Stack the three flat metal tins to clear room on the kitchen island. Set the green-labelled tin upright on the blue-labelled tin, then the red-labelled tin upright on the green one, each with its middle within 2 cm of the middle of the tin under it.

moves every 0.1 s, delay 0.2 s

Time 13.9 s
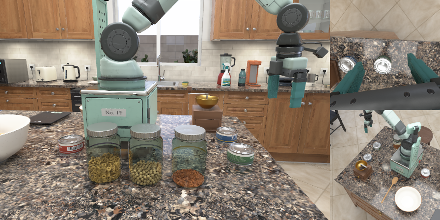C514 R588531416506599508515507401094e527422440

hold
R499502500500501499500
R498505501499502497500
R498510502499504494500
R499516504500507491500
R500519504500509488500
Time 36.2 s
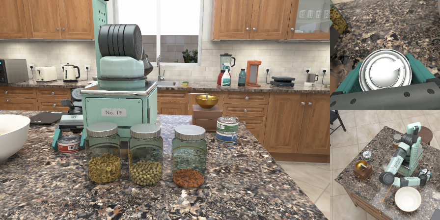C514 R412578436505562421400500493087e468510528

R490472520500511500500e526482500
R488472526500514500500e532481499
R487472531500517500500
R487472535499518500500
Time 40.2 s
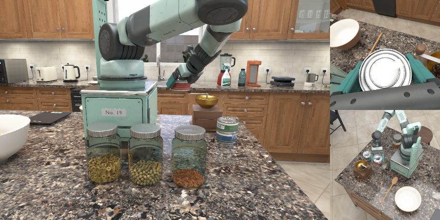C514 R514530492462561569587500549087e526467376

R530513487500519500500
R529513487500519500500
R527512488500518499500
R525511489500517500500
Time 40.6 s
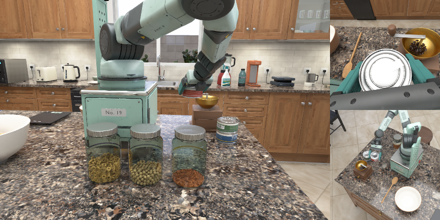C514 R528536486483561577598501521087e519464370

R523510490500516500500
R520509491499514500500
R515507494499512500500
R511505496500509500500
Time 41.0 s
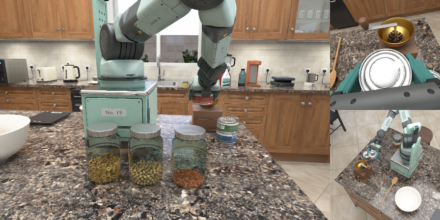C514 R539541481504561579600500495087e517459371

R506502498
hold
hold
hold
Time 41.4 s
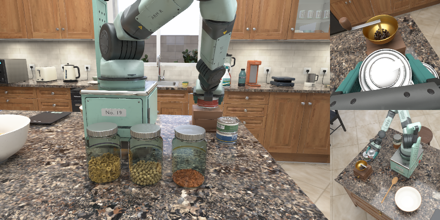C514 R544544479514561578598500482087e519455374

R506500499500502500500
R513502497500504500500
R524504494500507500500
R532506492500509500500
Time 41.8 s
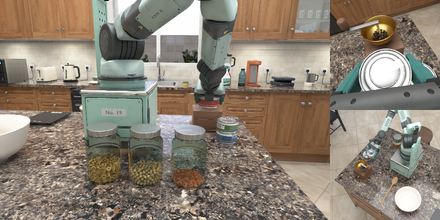C514 R547544479516562577598500479087e519455374

R533510492500508500500
R530513493500507500500
R523516494499505500500
R517517496499503499500
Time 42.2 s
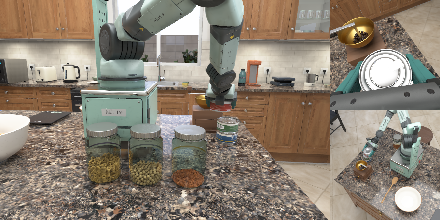C514 R559548476524561575595500469087e521458374

R510515498500502499500e508511503
R505513499e506509503
R501509499
R501506499500501500510
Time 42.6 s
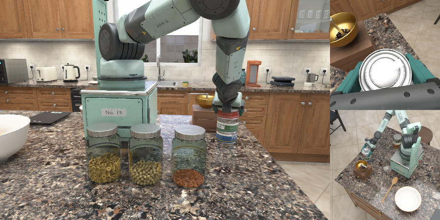C514 R565556474528561574594500465087e525464376

R500503500
hold
hold
hold
